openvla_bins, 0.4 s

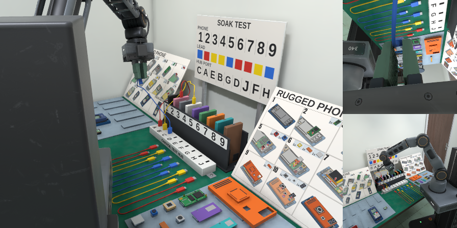R -104 -131 917, 10 99 8, 90 -13 41, 11. Base. Camera 1307, 0 -92 -39

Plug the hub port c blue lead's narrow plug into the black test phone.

157 89 145 180 113 149 0 128 128 128
